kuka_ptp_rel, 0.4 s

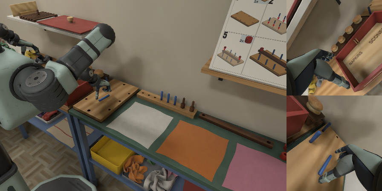R joints 109 -2 51 108 63 28 27, 469 -28 60, 1 0 -100, 99 -13 1, 59, tips 13 -9 104, 13 88 104, 5 36 62, -8 34 55. L joints 147 9 -66 131 -57 1 -45, 361 423 208, 0 0 -100, -100 0 0, 81, tips 13 10 103, 18 -89 104, 3 -89 105, -11 -90 102. Torso joints 722. Base. Camera -165 -699 694, 69 44 -58, 55 -84 2

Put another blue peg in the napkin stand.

R: PTP_REL {A1 1.02, A2 -0.56, A3 -1.20, A4 1.62, A5 -1.32, A6 2.21, A7 -4.63}
R: GRIP(35.7)
R: SET_thumb({thumb_x 0.9, thumb_y 14.2, thumb_z 0.2})
R: SET_index({index_x 0.1, index_y -13.1, index_z 1.9})
